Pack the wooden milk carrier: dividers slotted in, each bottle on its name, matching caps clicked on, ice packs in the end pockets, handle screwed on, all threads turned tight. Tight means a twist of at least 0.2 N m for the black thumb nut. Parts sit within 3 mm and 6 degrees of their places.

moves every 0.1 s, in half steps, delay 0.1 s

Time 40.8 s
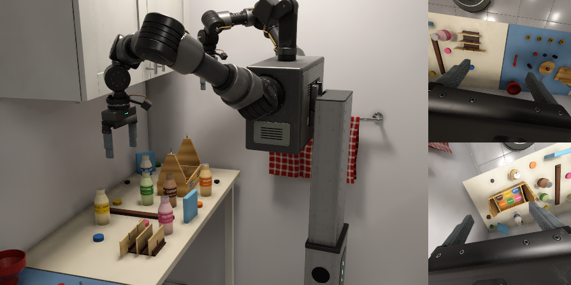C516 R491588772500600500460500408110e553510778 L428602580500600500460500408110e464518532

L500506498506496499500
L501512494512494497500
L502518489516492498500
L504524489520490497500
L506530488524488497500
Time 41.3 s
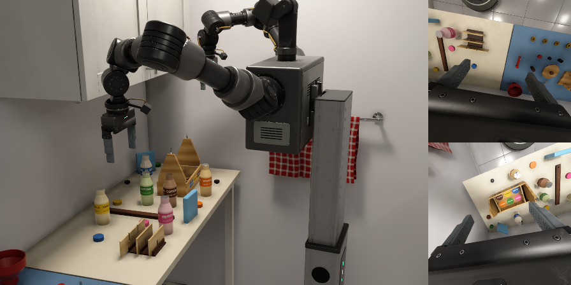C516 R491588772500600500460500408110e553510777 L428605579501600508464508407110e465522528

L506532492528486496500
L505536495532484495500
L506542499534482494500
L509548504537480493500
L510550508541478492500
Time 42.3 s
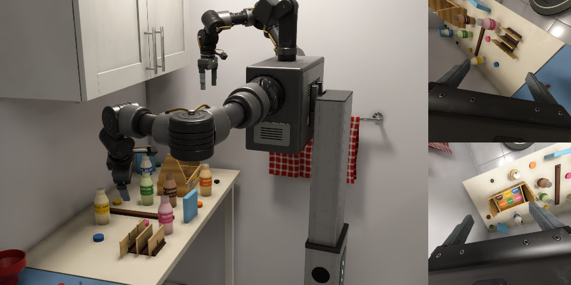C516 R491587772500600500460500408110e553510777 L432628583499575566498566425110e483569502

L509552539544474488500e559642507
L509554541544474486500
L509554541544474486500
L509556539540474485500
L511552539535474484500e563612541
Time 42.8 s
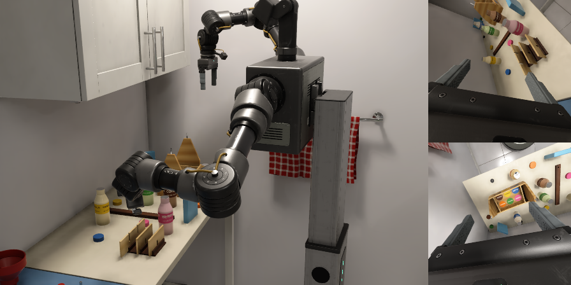C516 R491587772500600500460500408110e553510777 L433640592490548587518587454110e497603504

L511550539533476482500
L511546537531476485500
L510542535529478485500
L512536532525482486500
L509530529520486489500
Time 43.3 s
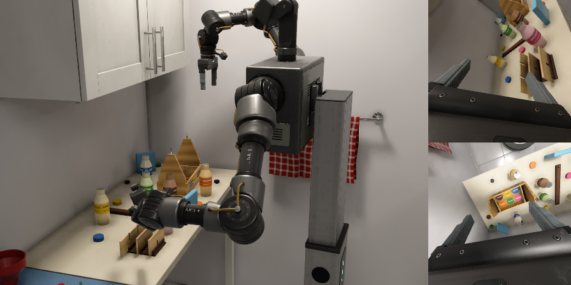C516 R491587772500600500460500408110e553510777 L436652601476524594537592486110e512627515

L508526525516488490500
L507520521515490492500
L505512513511492493500
L504508507
L500504502501498498500
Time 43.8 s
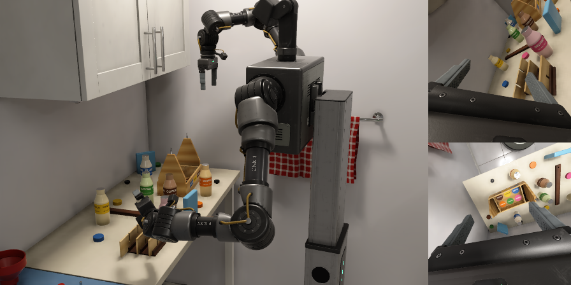C516 R491587772500600500460500408110e553510777 L438658607468512594545589504110e519636523

hold
L500500500
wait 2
L503496503500500502500
L514480515509504510500
L533452536522508524500
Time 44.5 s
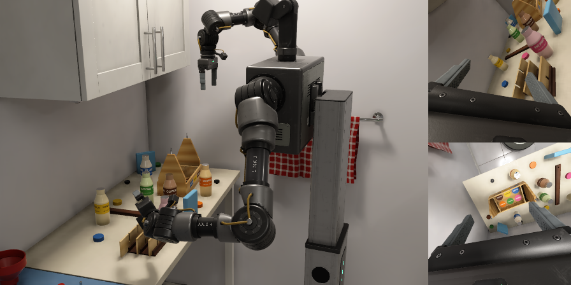C516 R491587772500600500460500408110e553510777 L438658607468512594545589504110e520637524

L559414552540512540500
L583378559554512557500
L602354548565508567500e552532546
L611348528572502572500e554528547
L612356503573496569500e552526548
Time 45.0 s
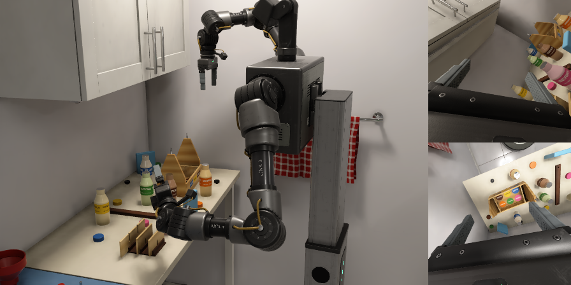C516 R491587772500600500460500408110e553510777 L453635619479469593512593534110e529643532

L597382484565490559500e545524545
L577412478552490546500e535518535
L547450483533492527500e519510522
L519478492515496513500
hold
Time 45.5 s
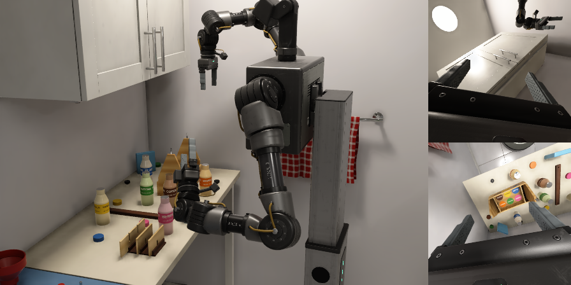C516 R491587772500600500460500408110e553510777 L475609617498425566472564572110e540648541

L500500498
hold
hold
B498500504
B492500515
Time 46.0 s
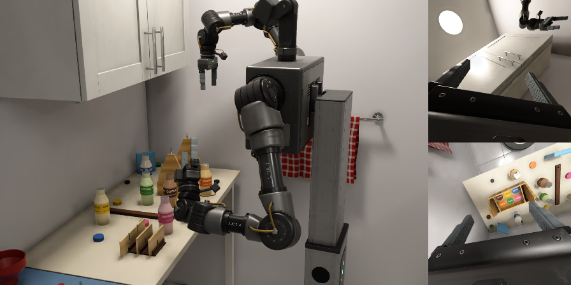C516 R491587772500600500460500408110e553510777 L475609616499423564470562573110e540648541

B484500530
R503498495 B476499545
R504496491 L506498492 B469498557
L506498492 B464498567
R501496496 B460497573
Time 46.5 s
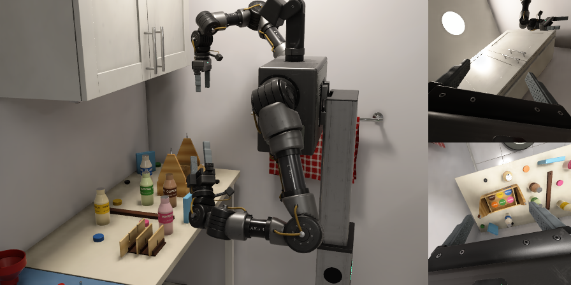C516 R485588762500600500469500405110e545510771 L484609605493424564464562570110e560648535

B458497577
L502498501 B458497576
B460497573
B463498568
B468498558
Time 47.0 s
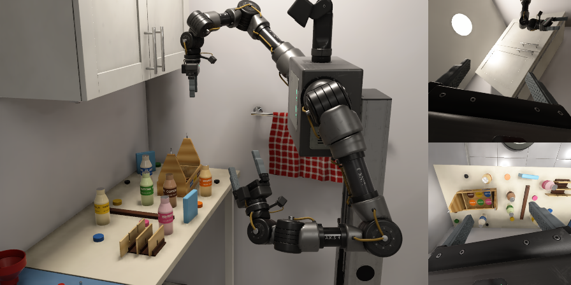C516 R475587726500600500497500400110e530510754 L520608576475423559445562557110e608648530

B474499546
R497502505 B482499533
R497504505 L495502503 B491499517
L493502504
R495504503
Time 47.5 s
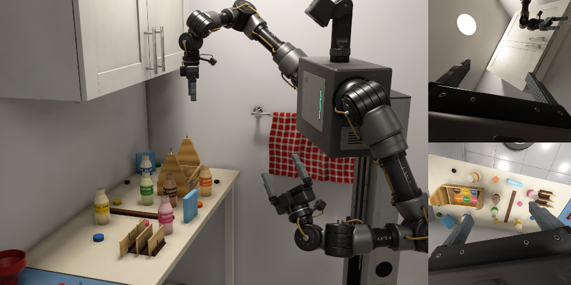C516 R475587708500600500512500401110e525510744 L541608565467423555437561548110e635648534

L494500501
hold
hold
hold
hold
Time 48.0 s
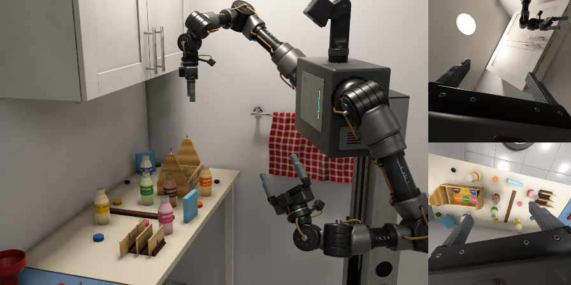C516 R474588708500600500512500401110e525510744 L540608566467423555437562548110e634648534

hold
hold
hold
B500500500
R501500504500498502500
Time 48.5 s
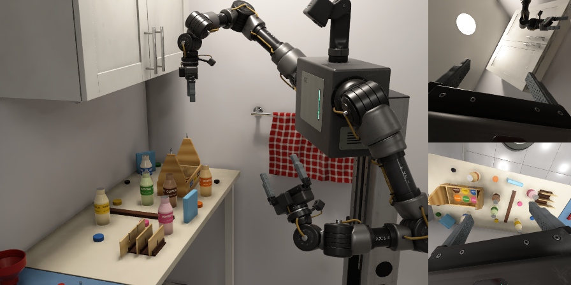C516 R474588708500600500512500401110e525510744 L540609566467423555437562548110e634648534

R498504517497496507500
R495510532496490511500
R495516548493486516500e537516555
R497522556492480520500e550522566
R499530560490478527500e562536582
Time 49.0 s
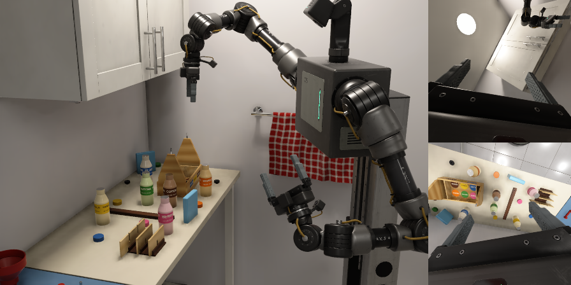C516 R473589713493600498518499402110e529512750 L540609565467423555437562548110e634648534

R502536553489474531500e568552591
R503540540486474536500e575564594
R504544526484472539500e578580591
R506544509483472543500e577596583
R508540490483474543500e572604574
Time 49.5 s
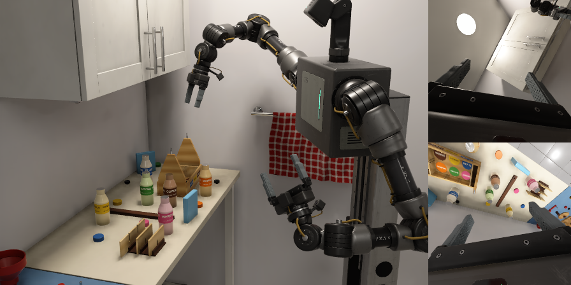C516 R474598725469593483540496408110e546525772 L540608566467423555437562548110e634648534

R508532472481478543500e565606559
R509524457481482541500e556610547
R508516447480484539500e545610533
R508506445483488535500e537602526
R507500451486492530500e526584515
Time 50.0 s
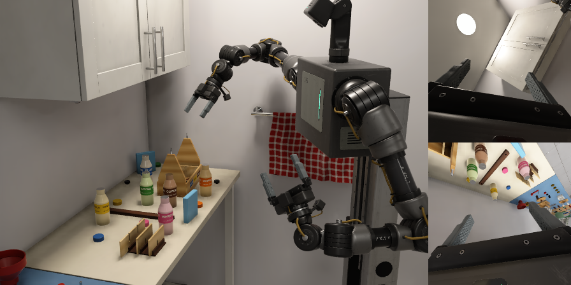C516 R476606718443573461557501418110e561552786 L540608566467423555437562548110e634648534

R507498459489494523500
R504496472491496514500
R503498485496498507500
hold
hold
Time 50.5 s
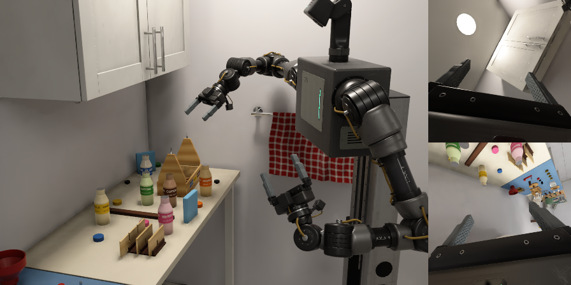C516 R477606709434559453560504420110e565565788 L540608566467423555437562548110e634648534

hold
R498500500
R496500501499500502500
R489504505495504505500
R481508508492508508500e511546502
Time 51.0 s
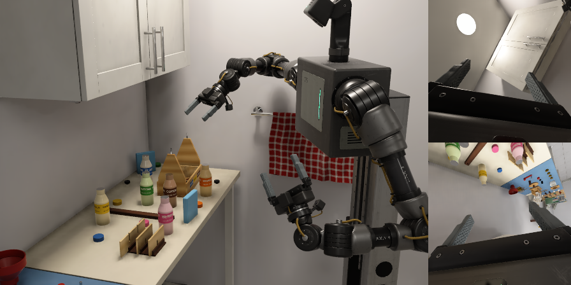C516 R476606709433557453560504420110e565565788 L540608566467423555437562548110e634648534

R472514513490512510500e508558498
R464520514489516515500e506574492
R458530516487520515500e508586490
R456542514487524515500
R453552511487528513500e502612473
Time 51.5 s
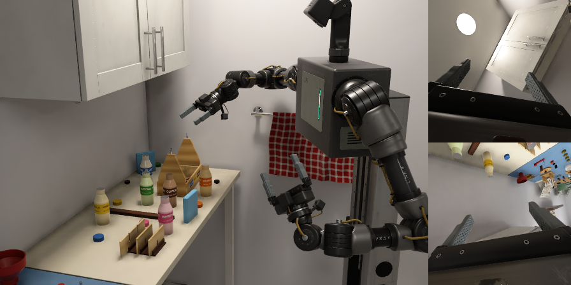C516 R468611712422545457549502413110e567581787 L540608566467423555437562548110e634648534

R454564505488532511500e498620464
R457580493489532505500e491624451
R462594478490532500500e485630436
R469604456492530494500e476630421
R478612431495528487500e468624407
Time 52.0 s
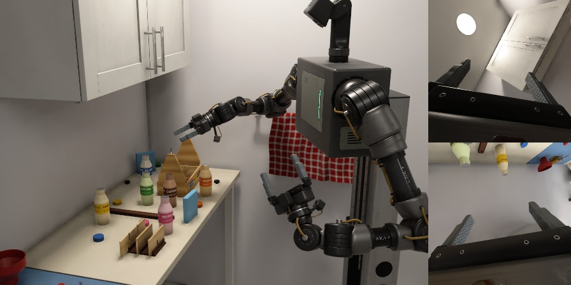C516 R458630711411538475525495403110e565610777 L540608566467423555437562548110e634648534

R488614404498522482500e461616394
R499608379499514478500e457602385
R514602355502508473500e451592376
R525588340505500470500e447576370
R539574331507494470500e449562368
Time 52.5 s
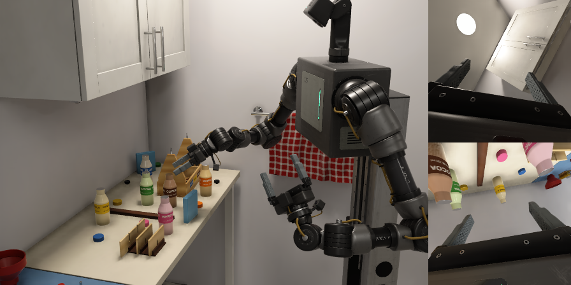C516 R456654687415551487510492401110e555637751 L540608566467423555437562548110e634648534

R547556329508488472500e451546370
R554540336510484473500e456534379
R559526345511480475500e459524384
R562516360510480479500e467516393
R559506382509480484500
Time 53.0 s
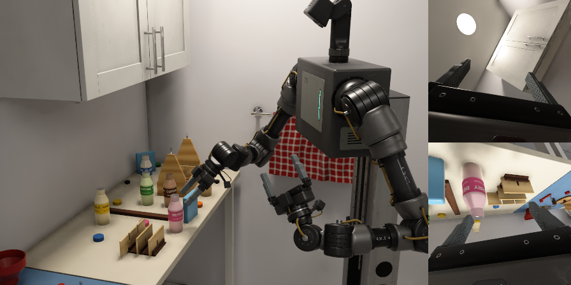C516 R469668643433572483521497402110e543648720 L540609566467423555437562548110e634648534

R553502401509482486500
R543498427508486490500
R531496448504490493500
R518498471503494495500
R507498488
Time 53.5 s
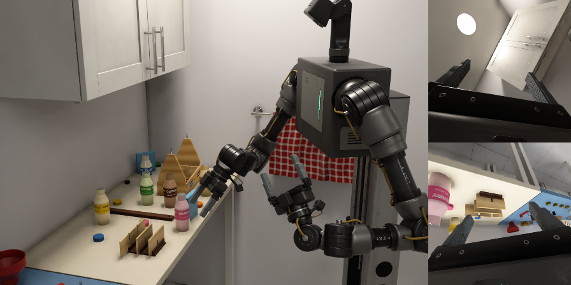C516 R480668623442579480533500405110e537648703 L540608566467423555437562548110e634648534

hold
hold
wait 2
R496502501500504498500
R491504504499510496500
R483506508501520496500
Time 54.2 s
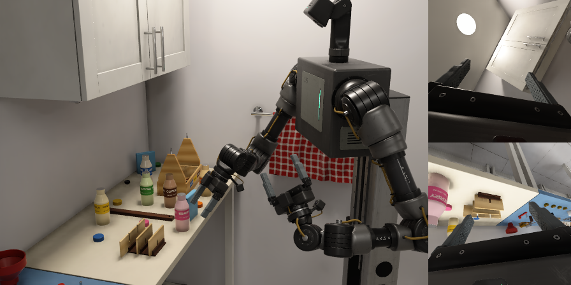C516 R480668622443580481533500405110e538649701 L540608566467423555437562548110e634648534

R478510509503528493460e458474485
R476512510502534491460e456474477
R478512509502536489460e466478469
R478510511500538490460
R480508511500538490460
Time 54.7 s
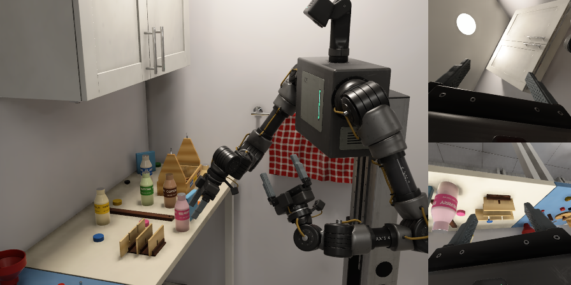C516 R475671624445584495509500400086e530644696 L540609566467423555437562548110e634648534

R480510511499538488460
R480510511499536488473
R479512509498536490500
R479510507498534492500
R481510506498530492500
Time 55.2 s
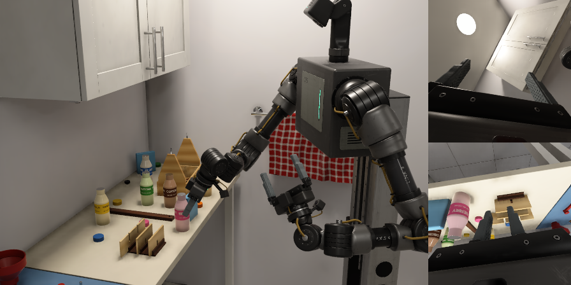C516 R470673627454588510477499403030e526640688 L540608566467423555437562548110e634648534

R485508506497524495500
R489506507497516497500
R493504504500508498500
R496500501500504498500
hold
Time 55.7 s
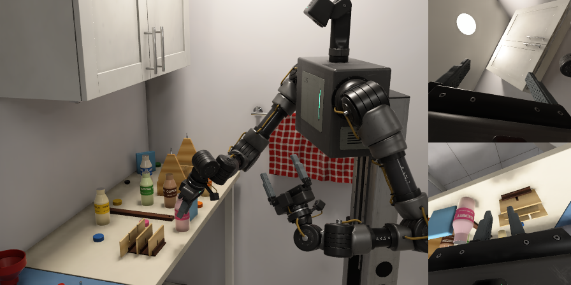C516 R466675628461591516460499408030e525639683 L540608566467423555437562548110e634648534

hold
hold
B504500505
B517500519
R498502499 B531501536
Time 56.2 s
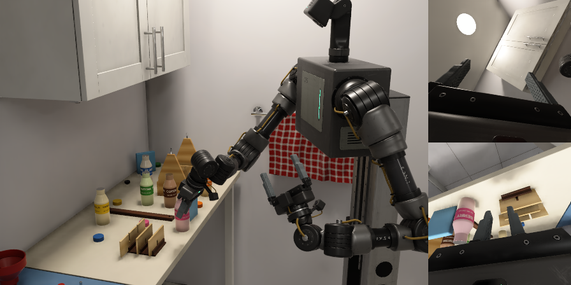C516 R466675628462591517459499409030e524639682 L540608566467423555437562548110e634648534

B538502545
L486504493 B534501539
B520500522
hold
R516490509 L521494512
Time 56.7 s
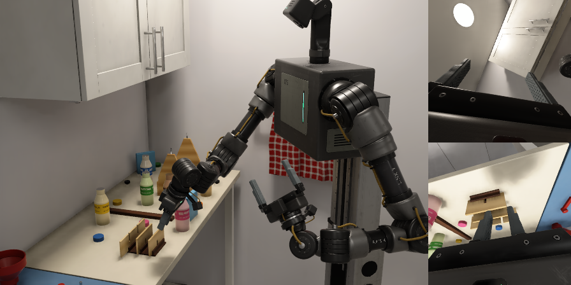C516 R451677607461591513470500405030e504639669 L531609554460424550433562540110e631648535

hold
hold
hold
hold
hold
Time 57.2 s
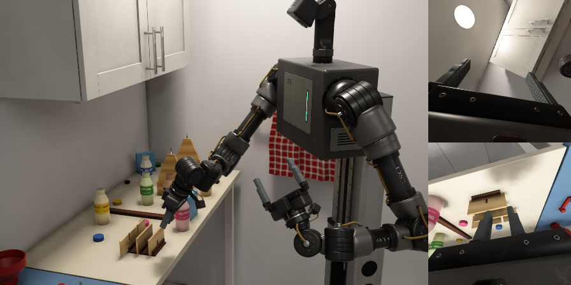C516 R453676608460591512470499405030e504639669 L534608555460423551432562540110e631648535

hold
hold
hold
R492504502500504498500
R487504507499510496500
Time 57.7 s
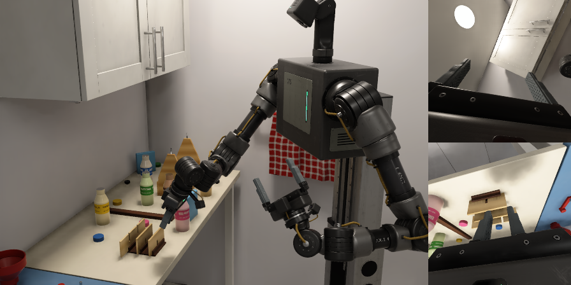C516 R453675608460591512470499405030e504639669 L535608555461423551432561540110e631648535

R481504515499520494500
R475504518496530493500
R472504521496536493500
R472504519496536491500
R472506519494538491500
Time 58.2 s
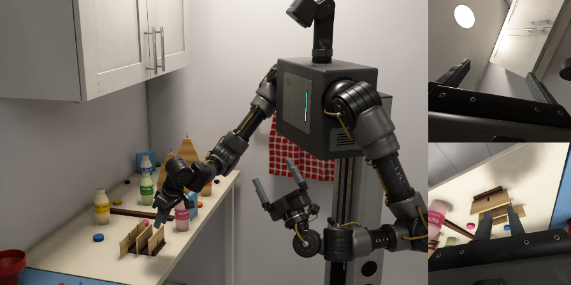C516 R448677611467593517453499412030e504637665 L534608555460423551432562540110e631648535

R473504518494538491500
R476502520494538493500
R475502518492538494500
R475502518492536494500
R475502518492538494500
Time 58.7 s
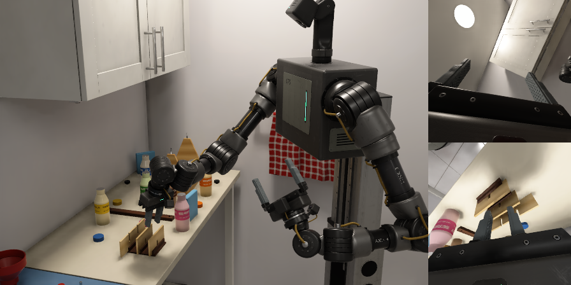C516 R442678616479596521429500430030e501633659 L534608555460423551432562540110e631648535

R477500516492538494500
R477502516491538496500
R477500516491538496500
R477500518491538496500
R475498518491538498500
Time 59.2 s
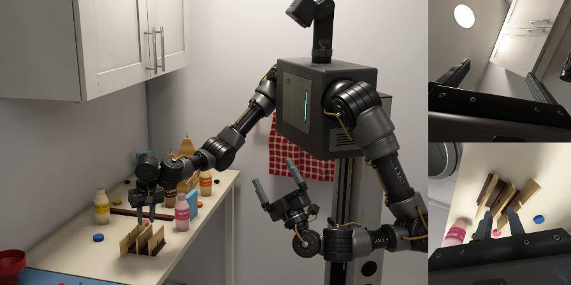C516 R436678620491598518410500457030e499628654 L534608555460423551432562540110e631648535

R475500518489536498500
R475500516489538498500
R475500518489538498500
R473502518490538500500
R472504519490538500500
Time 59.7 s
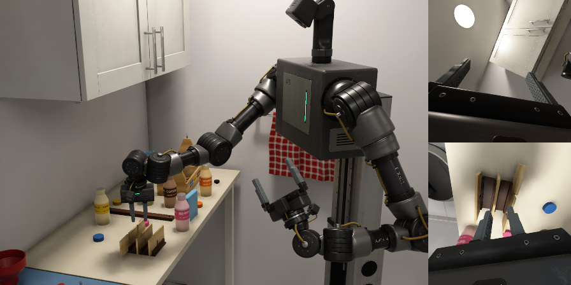C516 R430678624499599511401500488030e495622651 L534608555460423551432562540110e631648535

R473510518490536502500
R475514518492534502500
R483520514492530502500
R487520507494524501500
R495518503496516501500
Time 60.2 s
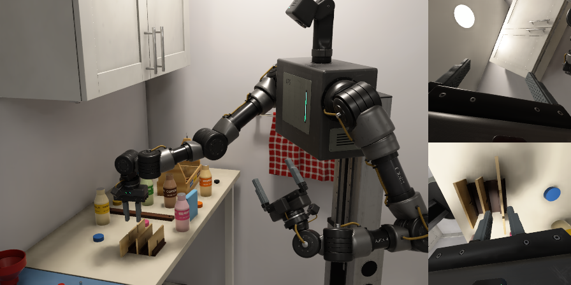C516 R423681629501600502402500522030e492617650 L534608555460423551432562540110e631648535

R496510501499510502500
hold
R500502500
hold
hold
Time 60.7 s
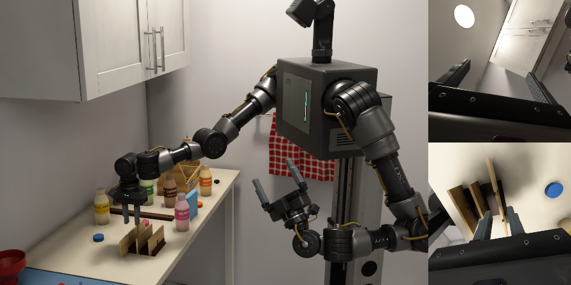C516 R422684629500600500405500530030e492617650 L534608555460423551432562540110e631648535

hold
R499514496
R498528492
R498538490498500499500
R499538494
R500536500
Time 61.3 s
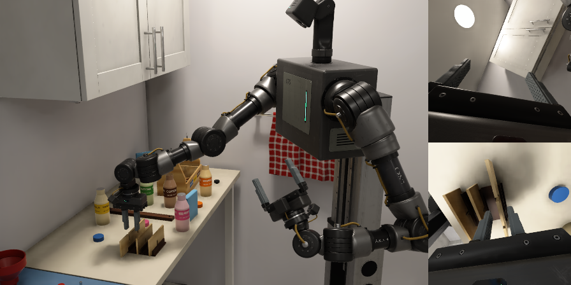C516 R422690628501600500404501530030e491615649 L534608555460423551432562540110e631648535

R500530502
R500522500
R500512500
R500506500
hold
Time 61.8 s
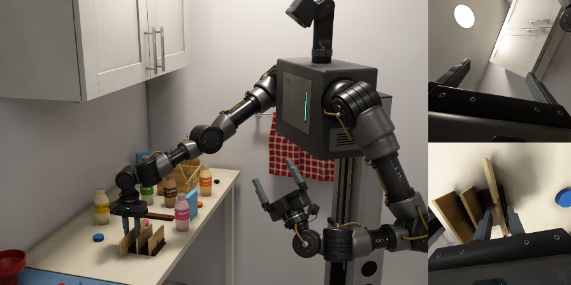C516 R422695628501600499405501530030e489613650 L534608555460423551432562540110e631648535

hold
R500500500500500500470
R500500500
hold
hold
hold
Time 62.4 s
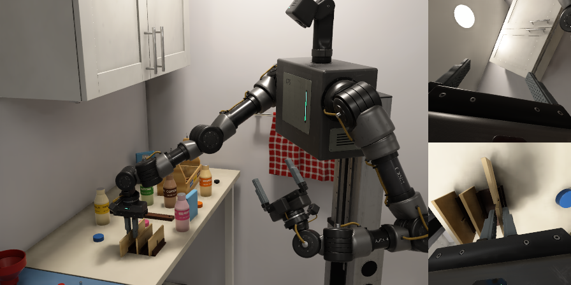C516 R422696628501600499404501530013e489613650 L534608555460423551432562540110e631648535

hold
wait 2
R500494500
R500488500
R500476500
R501468504
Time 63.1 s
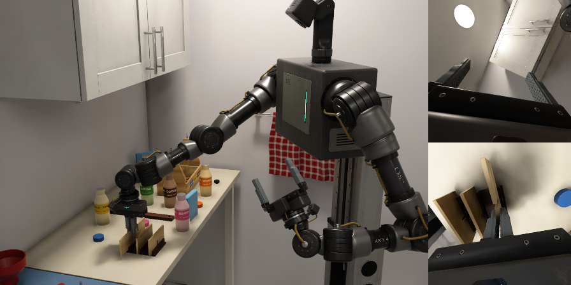C516 R422694628501600499404501530005e489613650 L534608555460423551432562540110e631648535

R494458528
R488454556502496500500
R480454583502494500500
R480460599500492500500
R478464608500492500500e488526573
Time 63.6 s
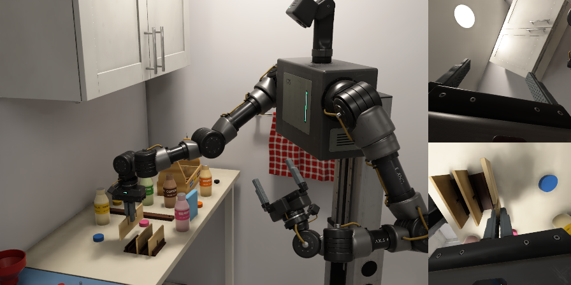C516 R420684637500600500404500527005e490617654 L534609555460423551432562540110e631648535

R476466610500490500500e487520575
R478466610501490498500e484510573
R478466608500490500500
R480466607500490500500
R482466609500490500500
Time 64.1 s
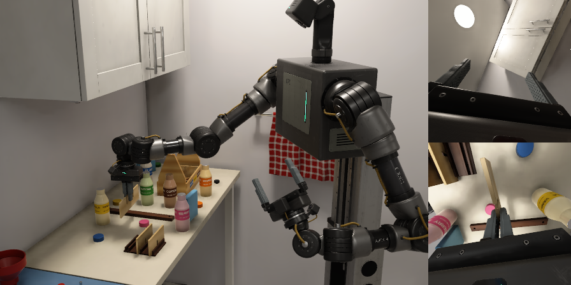C516 R414675666500600500402500519005e487622672 L534608555460423551432562540110e631648535

R482466609500488500500
R482466611500488500500
R484468610500490500500
R486466610502490500500
R488466609502490500500
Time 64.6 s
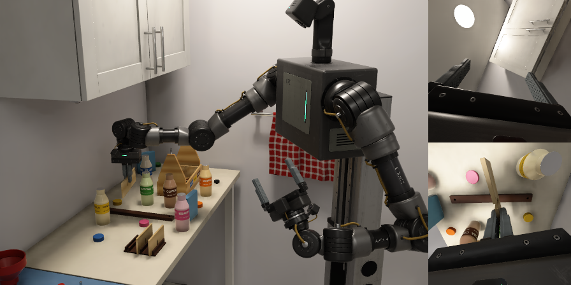C516 R409667694500600499400500509005e483620688 L534608555460423551432562540110e631648535

R488466607500490500500
R489470605500492500500
R490470601500494500500
R493474586500494500500
R495478567
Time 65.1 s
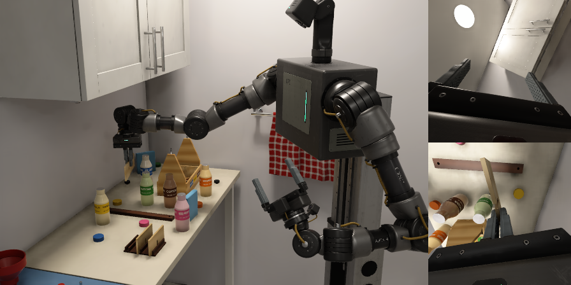C516 R407659720501600499400501502005e480612701 L534608555460423551432562540110e631648535

R498486546502496501500
R499490529
R499494513
hold
hold
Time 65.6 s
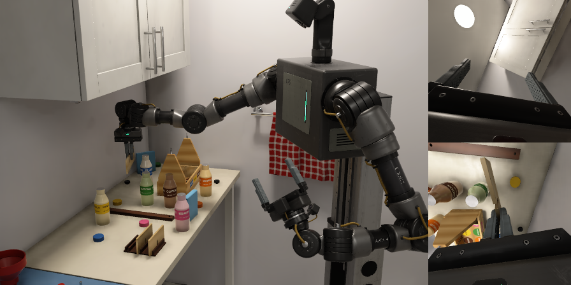C516 R406656728500600500400500500005e478608707 L534608555460423551432562540110e631648535

hold
B502500495
B508500482
R501500504498500499500 B516500464
B523499449
L491500504 B526499443
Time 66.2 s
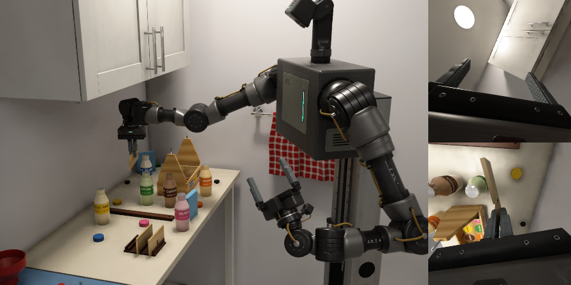C516 R410655738500600500400500505005e480608713 L528608558463423553434561544110e623648532

R497506503500500500500 B526499445
B522499454
B516500465
hold
R501494494 L507500496
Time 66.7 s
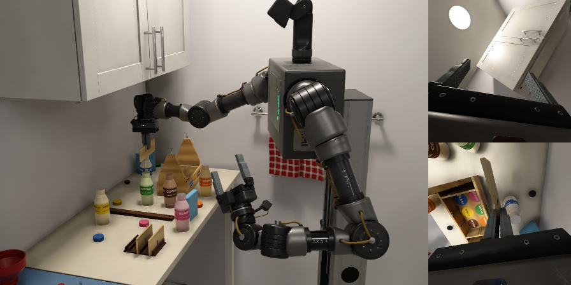C516 R419657769500600499403500523005e485608731 L503608570473424559443562555110e593648527

hold
hold
R500502502
hold
hold
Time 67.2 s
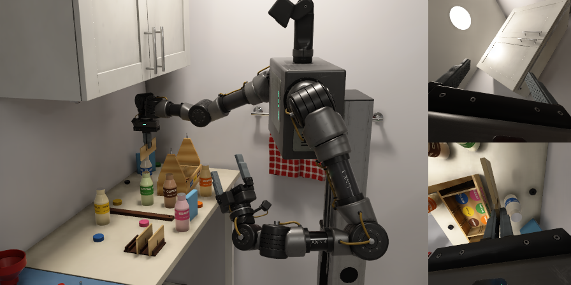C516 R420656768500600500403500523005e485607731 L503608570474423559443561555110e592648527

hold
hold
hold
hold
R504512507
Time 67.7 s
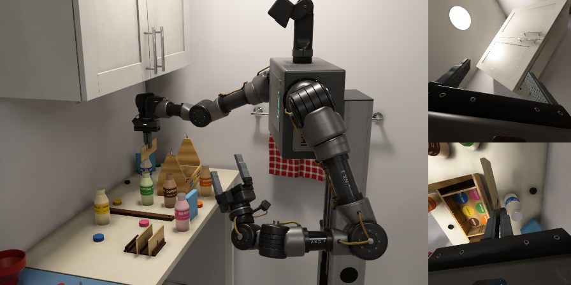C516 R420656769500600500403500524005e485608731 L503608570474423559444562555110e592648527

R511528514
R528550524
R548564532
R573566530
R591556522500498500500
